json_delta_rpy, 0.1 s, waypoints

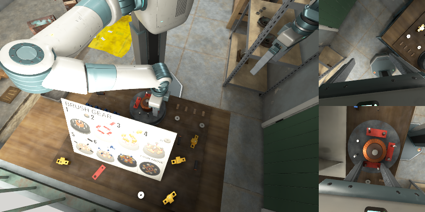R 440 -275 74, 0 0 -100, -65 76 0, 63. L 580 162 275, 0 0 -100, 0 -100 0, 128. Base. Camera 695 -452 746, -35 25 -90, 53 85 3

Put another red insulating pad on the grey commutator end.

{"right": {"position": {"x": 0.1, "y": -0.2, "z": -0.4}, "rotation": {"roll": 0.1, "pitch": 0.4, "yaw": 0.4}, "grip": 0.57}, "left": {"position": {"x": 0.1, "y": -0.3, "z": -0.1}}, "base": {"forward": 0.2, "left": -0.8, "turn_left": 0.0}}
